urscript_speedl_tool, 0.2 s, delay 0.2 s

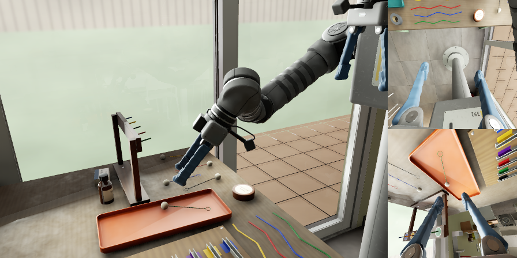R -41 346 660, -58 82 2, -3 0 -100, 50. L 378 133 672, 0 100 0, -22 0 98, 124. Camera 470, -1 33 94, 100 4 0

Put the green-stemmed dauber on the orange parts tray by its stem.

halt
